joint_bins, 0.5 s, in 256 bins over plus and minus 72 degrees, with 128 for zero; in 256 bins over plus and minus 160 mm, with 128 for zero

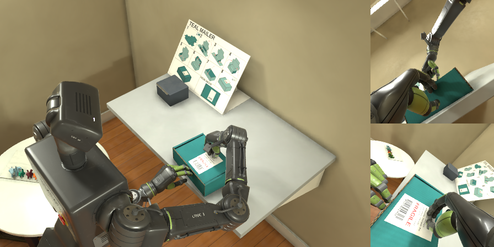R joints 67 19 -67 71 86 -65 -37, 545 3 886, -1 1 -100, 19 98 1, 7, tips 16 37 122, 23 58 124, 6 60 124, -10 40 65, -21 39 59. L joints -4 17 -55 107 86 50 -84, 413 9 846, 87 -10 -48, -47 7 -88, 22, tips 15 -28 125, 25 -67 126, 6 -65 125, -10 -40 66, -22 -39 59. Torso joints 414. Base. Camera -168 -710 2047, 45 55 -70, 77 -64 -1

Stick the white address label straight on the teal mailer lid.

124 136 123 151 122 132 145 56 127 120 131 129 133 130 128 131 130 128 128 129 128 128 128 128 128 128 128 128 128 128 57 128 128 128 128 129 127 128 128 128 128 128 128 128 128 128 128 128 128 128
